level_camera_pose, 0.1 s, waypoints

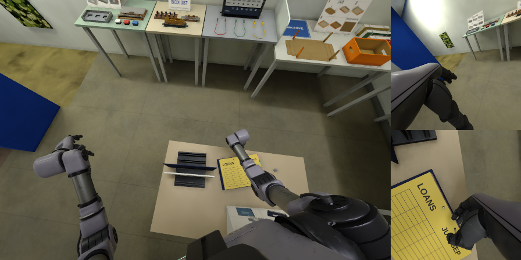R 326 962 177, 47 60 -64, -32 80 51, 30, tips 15 24 124, 22 70 126, 5 69 125, -11 40 66, -27 37 59. L -556 654 168, 0 99 15, 70 11 -70, 96, tips 15 12 123, 26 -105 124, 5 -106 125, -16 -106 122, -40 -102 103. Base. Camera 1820, 0 93 36, 100 0 0
R582740294547560436468580551030t500500500i500500500m500500500r500500500l500500500 L361664292500599515570511430096t500500500i500500500m500500500r500500500l500500500 B500500500

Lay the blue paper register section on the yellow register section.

R581739294547561436468579552031t500499500i500501500m500501500 L361663292
